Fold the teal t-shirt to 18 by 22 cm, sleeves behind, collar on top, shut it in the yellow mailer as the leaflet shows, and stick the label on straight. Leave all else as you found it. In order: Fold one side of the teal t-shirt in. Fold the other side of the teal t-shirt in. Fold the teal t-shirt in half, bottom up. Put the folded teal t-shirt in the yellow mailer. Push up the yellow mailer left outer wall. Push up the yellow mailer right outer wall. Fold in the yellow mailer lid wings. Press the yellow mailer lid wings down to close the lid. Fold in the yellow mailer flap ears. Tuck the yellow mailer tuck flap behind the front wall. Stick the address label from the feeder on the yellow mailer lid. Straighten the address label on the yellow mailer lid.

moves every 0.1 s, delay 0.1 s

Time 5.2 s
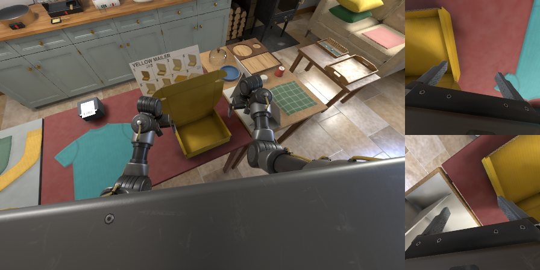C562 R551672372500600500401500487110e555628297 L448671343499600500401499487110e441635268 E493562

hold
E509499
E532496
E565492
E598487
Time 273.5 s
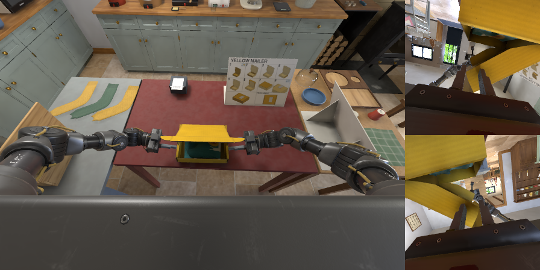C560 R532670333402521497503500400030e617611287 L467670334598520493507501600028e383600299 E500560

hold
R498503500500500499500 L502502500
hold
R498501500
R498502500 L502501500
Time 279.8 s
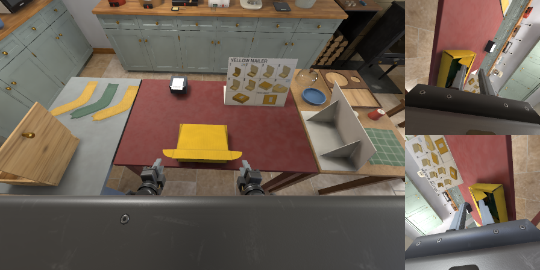C560 R543655304503549587488586451030e583634204 L455655306500550587489414549028e405637221 E500560

R492484502507507491500 L508484502507493509500e545506472
R492484503507506492500 L508484502507493508500e543503475
R492485503506506492500e467499494 L508485502507494508500e540501478
R492486503506506492500e465496490 L508486503506495508500e537499480
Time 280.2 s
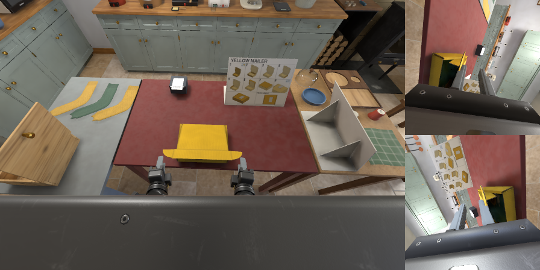C560 R540649305517540590495592460030e567635200 L458649307486540591496408540028e423638211 E500560

R494489502505504494500e471495490 L506489502505496506500e528498486
R496494501
hold
hold
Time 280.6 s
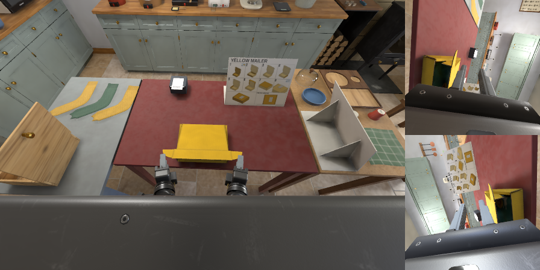C560 R538645306524534591500594465030e560633197 L460645307479533592501406534028e430638207 E500560

hold
hold
R500501500
R500505500e499505500 L500504500e501505500
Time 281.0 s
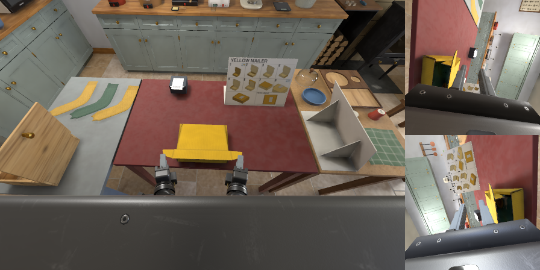C560 R538645306524534591499594465030e560633197 L460645307479533592501406534028e430638207 E500560

R500513500e499513500 L500512500e501513500
R500521500e499520500 L500521500e501520500
R500526500e501523501 L500526500e499522500
R500527500e501523501 L500528500e499523500
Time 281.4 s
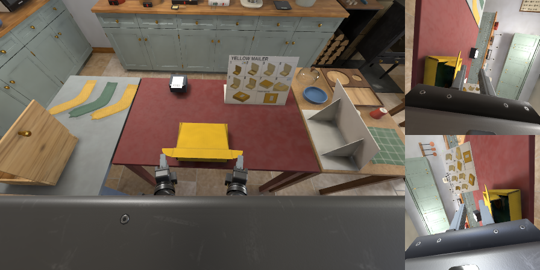C560 R538646306524534591499594465030e560634197 L460646307479534592501406534028e430639207 E500560

R500525500e500523501 L500525500e499522500
R500521500e499522500 L500521500e501522500
R500516500e497522500 L500516500e503522500
R500508500e497513500 Le503514500
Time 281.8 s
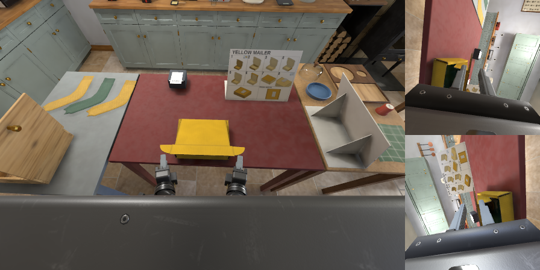C560 R538646306524534591499594466030e560634197 L460647307479533592501406534028e430639207 E500560

Re498505500
hold
L500501500
hold
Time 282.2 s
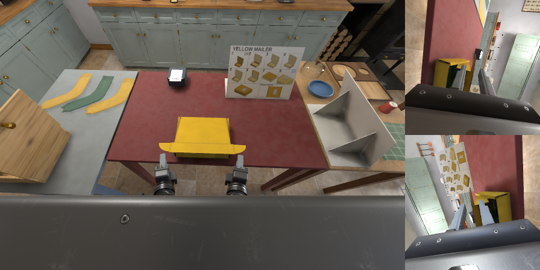C560 R538645306524534591499594465030e559633197 L460645307479533592501406534028e430638207 E500560

hold
R501500505499501500500 L499500507499500500500e505499500
R503500511499502500497 L499500513e510499499
R503500514498502500500 L498501516498501500500e512500499
R504501515 L498501516498501500497e512501500
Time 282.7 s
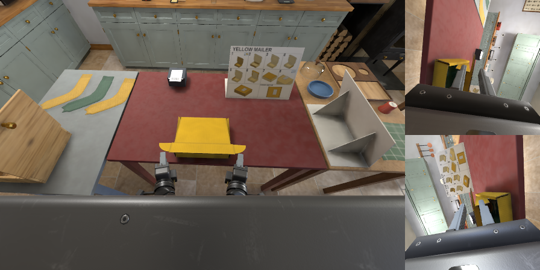C560 R538645308525534591499594465030e558634199 L460645310479534592501406535028e432638207 E500560

R504502514499501500497 L497502516e507502506
R504504514 L498504515500500500496
R504505514500500500497 L497505514500500500497
R504506515 L497506515
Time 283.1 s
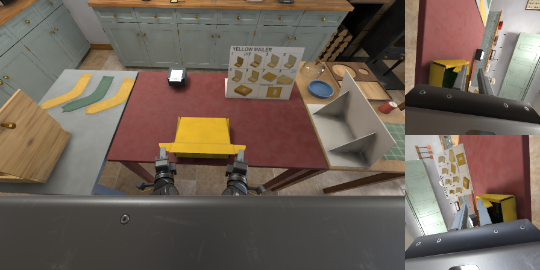C560 R540646315526536590499593463020e557637206 L459647317480536591501407537022e435639211 E500560

R504506515500500500497 L497506515500500500497
R504506513 L497506513
R503503508 L498503508500500500497
L499501503
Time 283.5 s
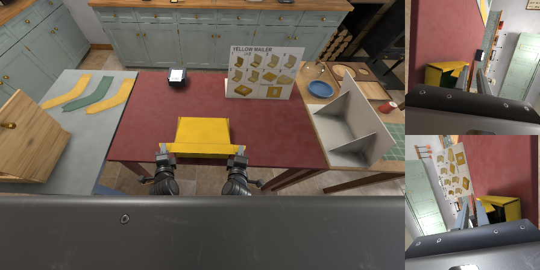C560 R542649320526536590499593463017e558638210 L457649323479536591501407537016e434640215 E500560

hold
hold
R500500500500500500497
hold
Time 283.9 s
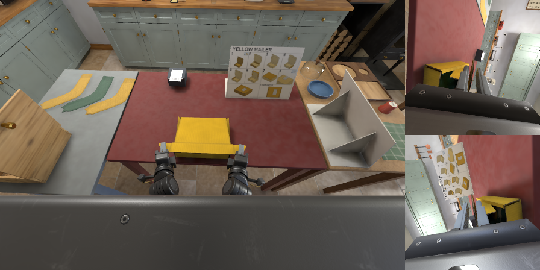C560 R542649321526536590499593463017e558638210 L457649323479536591501407537016e434640216 E500560

L500499500
hold
hold
hold
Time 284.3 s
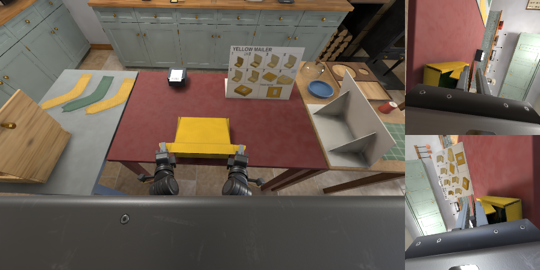C560 R542649321526536590499593463014e558638210 L457649323480536591501407537016e434640215 E500560

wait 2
R500500500500500500497 L500500500500500499497
R500500500500500500496 L500500500500500500496
R500500500500500500497
L500500500500500500497
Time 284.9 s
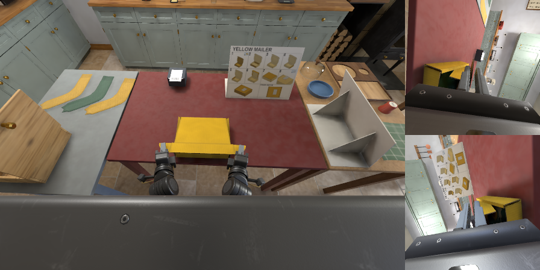C560 R542649321526536590499593463007e558638210 L457649323480536591501407537012e434640215 E500560

R500500500500500500497
L500500500500500500497
hold
L500500500500500500497
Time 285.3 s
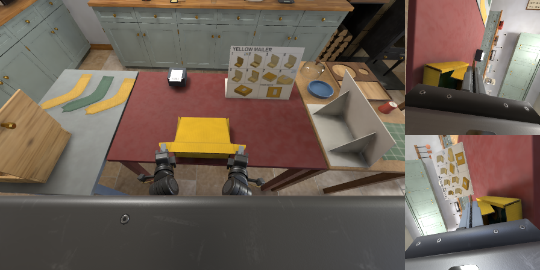C560 R542649321526536590499593463002e558638210 L457649323480536591501407537003e434640215 E500560

hold
hold
L500500500500501500508
hold
hold
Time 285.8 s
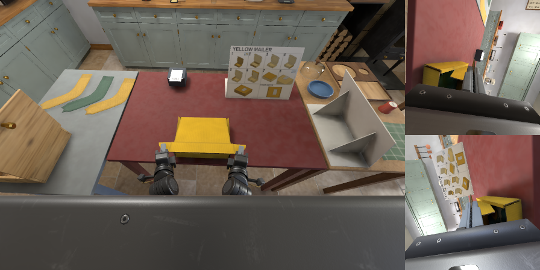C560 R542649321526536590499593463002e558638210 L457649323480535591501407536002e434640215 E500560

hold
L500501500499500500500
hold
hold
L500500500
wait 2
R499499500
hold
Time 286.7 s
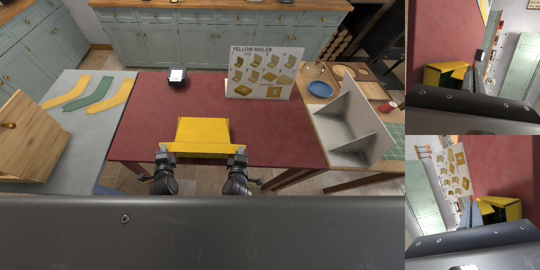C560 R542649321526536590499593463002e558638210 L457649323480536591501407537002e434640215 E500560

hold
hold
R499501500500500504500 L501502499500499497500
R499502500500502508500 L501503499500497493500
R499503499500504512500 L501504498500496488500
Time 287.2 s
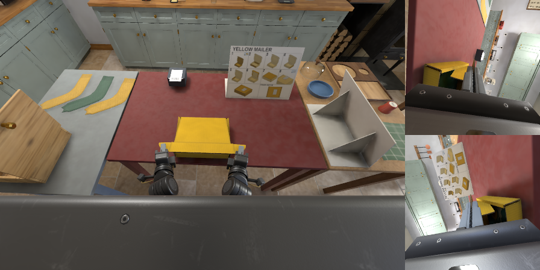C560 R542649321526537589495593463002e557638210 L457649323480536591498407537002e434640215 E500560

R498503498500505514500 L501505498500495485500
R498504498501506517500 L502505498499494483500
R498504498501506518500 L502505498499493483500
R498504498500507518500e499500501 L502504498499493482500
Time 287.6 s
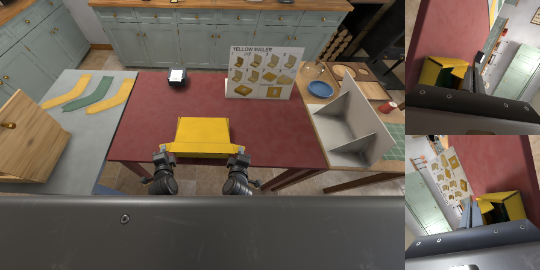C560 R542651320525541588473590465002e556638210 L458651322481541589475410536002e436640214 E500560

R497504498500507519500e498500501 L502504498499493482500
R497504498501507518500 L503504498500493482500
R497504498501507518500 L503505498500493482500
R497503498500507518500 L503504498500493482500
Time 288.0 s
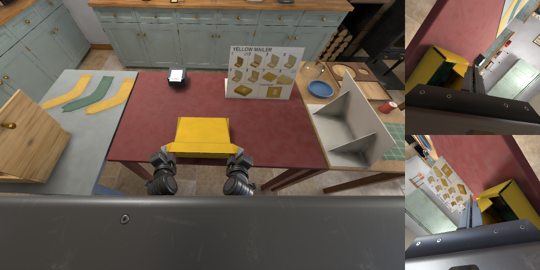C560 R541652319522546586451581469002e555638210 L458652322483546587453419534002e437640214 E500560

R496503499500507518500 L504504499499493482500e499501502
R496503499500507517500 L504503499499493483500e498501503
R497503499501506516500 L503503499500494485500e498501502
R498501499501503510500 L502502499500496490500
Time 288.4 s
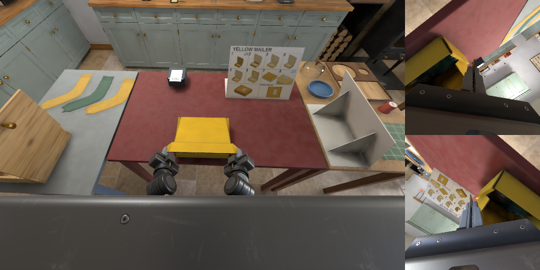C560 R539654319519551584429566476002e554638210 L459654321486551585431434528002e437640215 E500560

R499500499500501504500
hold
hold
R498501500500502506500 L501501501500498494500
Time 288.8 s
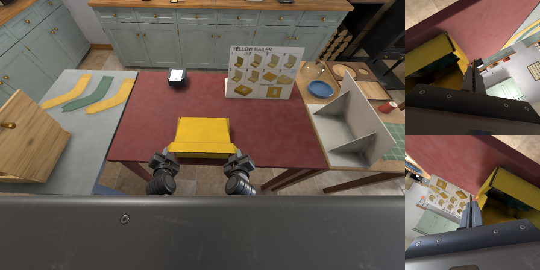C560 R539654319517552584423559478002e554638210 L460654321488552585424440526002e437640215 E500560

R497503500501505512500 L502502501500495488500
R496503500501506516500 L503503500500494484500
R496503499501507518500 L504503499500493483500
R496503498501507518500 L504504499500493482500
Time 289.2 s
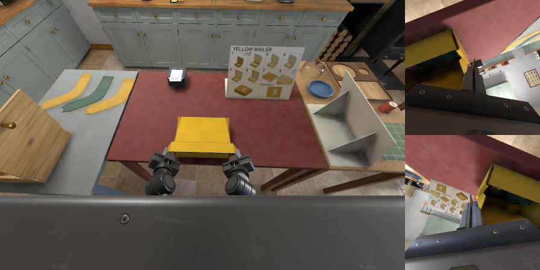C560 R537655318513554583412545485002e555638210 L461655321492554584413454520002e435640215 E500560

R496504498502507518500 L504505499500493482500
R496505498502507518500 L504506498501493482500
R496506499503506518500 L504507498502493483500
R496507499503505517500e523500500 L503507498502494483500
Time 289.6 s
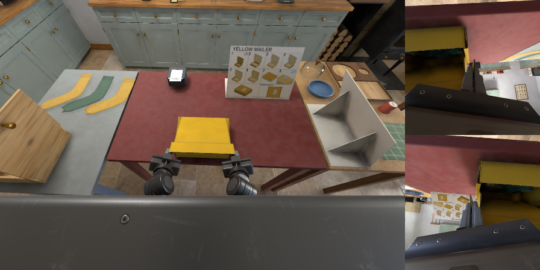C560 R536657318508555583403522495002e560638209 L463657320497555584403478511002e431640214 E500560

R497507498504505515500e523500500 L503508499503495485500
R498509498505504512500 L502510499505496488500
R499512498506503508500 L501513498506497491500
R499514498507501505500 L499514498507498495500
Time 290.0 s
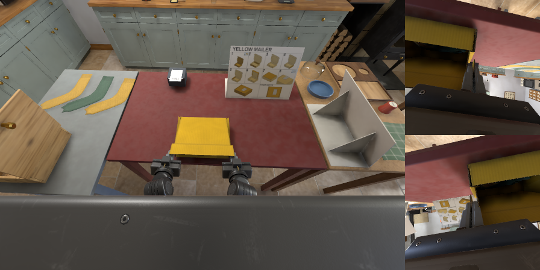C560 R534660317504550586400503502002e569638208 L465660319502550586400496504002e423639213 E500560

R500515498507500502500 L499515498507499498500
R501515498507499500500 L498516499507500499500
R501515498507500500500 L498516499507500500500e488498502
R501514499506500500500 L498514499507500500500
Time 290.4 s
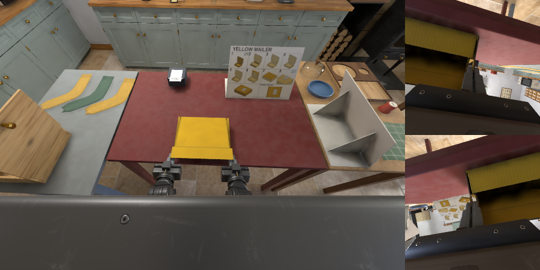C560 R534666317503543590400500503002e573637208 L465665319503543590400500503002e419638213 E500560

R501511499505499500500 L498512500505500500500
R502506500 L499507500503500500500
R502502500501500500500
hold
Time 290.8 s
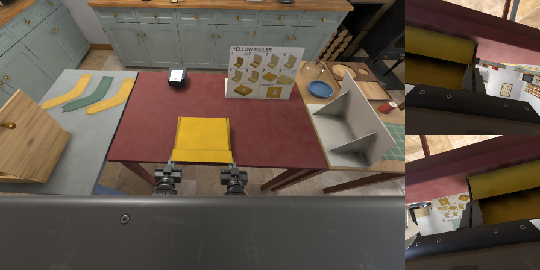C560 R534670316502536593400500502002e575637208 L465670318503536593400499504002e417638213 E500560

hold
R502503500502500500500 L498504501502499499500
R502508500504500500500 L498509501504499499500
R502511500506500500500 L498512501506499499500
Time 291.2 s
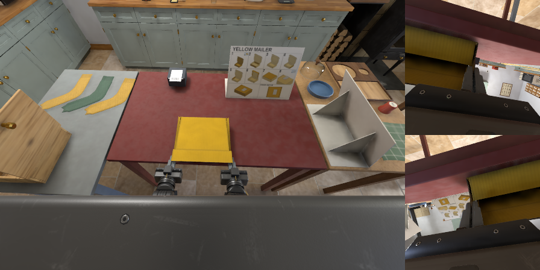C560 R534671316503534594400500503002e575637208 L465671318503534594400500503002e417638213 E500560

R502512501506500500500 L499513502506499499500
R502512501506500501500 L499513502507499499500
R501512501507500501500 L499512502507499500500
R501510501507500500500 L498510502507499500500
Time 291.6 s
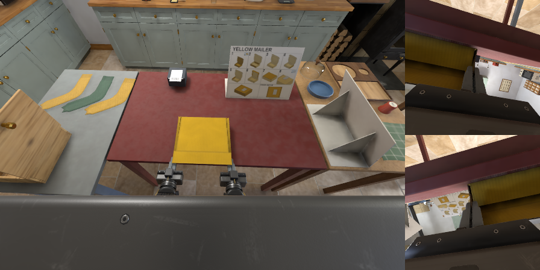C560 R534676316503526597400499503002e574638210 L465677318503526597400501503002e419638214 E500560

R501508501506500499500 L498509502506500500500
R501505501505500500500 L498506502505500500500
R501503501503500500500 L498504501504499500500
L499502501502499500500
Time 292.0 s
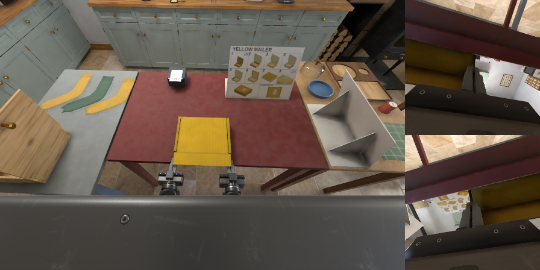C560 R534679317503519598400499503002e572638211 L465679319504519598400501503002e420639215 E500560

hold
hold
R502500501501500499500 L499500501501500499500
R502501501502500499500
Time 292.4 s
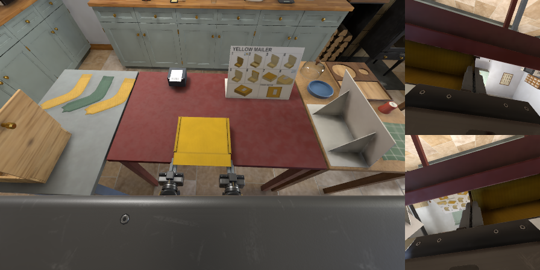C560 R534680317503518598400499503002e572639211 L465680319503517598400501503002e421639216 E500560

L499500501502499499500
R501500501502499500500 L499500501502499499500
R501500502504499500500 L499500501504500499500
R501500502506500500500 L499501502505500500500
